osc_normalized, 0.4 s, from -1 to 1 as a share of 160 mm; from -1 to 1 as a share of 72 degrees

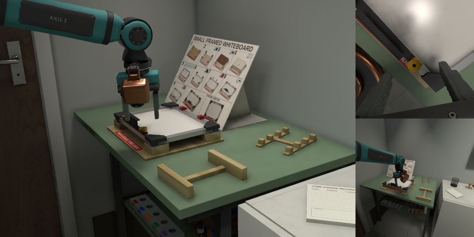R 582 -125 901, 3 0 -100, 83 -56 2, 70. Base. Camera 58 -1116 1258, 52 80 -32, 83 -56 -5

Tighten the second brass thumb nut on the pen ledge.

[0.000, 0.001, 0.415, 0.000, 0.000, 0.000, -0.28, 0.000, 0.000, 0.000]
